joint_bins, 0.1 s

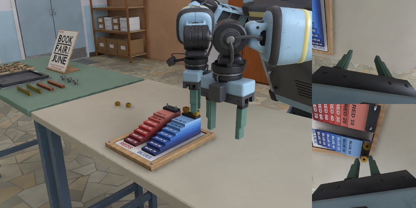R joints 130 -10 -114 58 -63 77 107, 543 81 106, 0 -1 -100, -72 -70 1, 26. L joints 124 42 -98 75 97 -90 52, 600 311 136, 1 -1 -100, -33 94 -1, 66. Torso joints 424. Base. Camera 994 852 434, -36 -87 -33, -92 40 -5

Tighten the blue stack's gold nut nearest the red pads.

126 129 132 127 123 131 87 61 128 128 128 128 128 128 128 153 128 128 128 128
